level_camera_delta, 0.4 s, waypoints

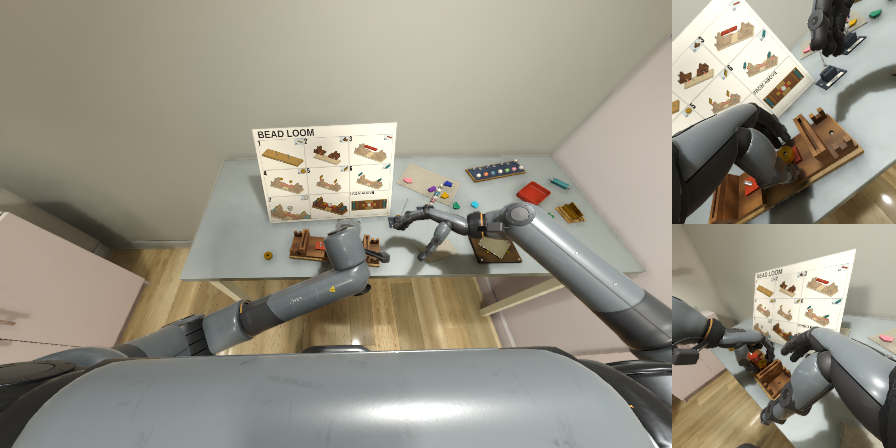R 194 509 287, -69 65 -33, -44 -1 90, 84, tips 17 -4 124, 28 96 125, 6 97 125, -17 97 121. L 44 593 316, 0 100 1, -10 1 -99, 36, tips 17 -21 124, 26 -73 125, 6 -73 124, -13 -41 66. Base. Camera 650, 0 83 55, 100 0 0

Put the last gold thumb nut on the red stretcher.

R500500500500500500501t500500500i500501500r500500500 L476461498500495500500t500500500i500500500m500501500r500500500 B500500500
